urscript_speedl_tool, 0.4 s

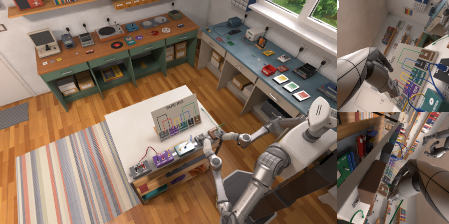R 391 1335 823, -45 27 85, -89 -11 -44, 0, tips 19 45 122, 18 67 124, 7 49 68, -11 47 60. L 205 1227 668, -55 60 58, -12 62 -77, 14, tips 16 -29 122, 17 -73 124, 7 -47 80, -11 -44 71. Base. Camera 1408, -1 79 61, 100 2 0

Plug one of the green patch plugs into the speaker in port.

speedl(in_tool([0.006, 0.000, -0.001, 0.00, 0.02, 0.01]), a=5) # right
rq_move(255) # right
set_thumb([0.000, 0.000, 0.001]) # right
set_index([0.000, 0.000, 0.000]) # right
set_middle([0.000, 0.000, 0.000]) # right
set_ring([0.000, 0.000, 0.000]) # right
speedl(in_tool([0.000, 0.000, 0.000, 0.00, 0.00, 0.00]), a=5) # left
rq_move(220) # left
set_thumb([0.000, 0.000, 0.000]) # left
set_index([0.000, 0.000, 0.000]) # left
set_middle([0.000, 0.000, 0.000]) # left
set_ring([0.000, 0.000, 0.000]) # left
set_base([0.000, 0.000, 0.000])
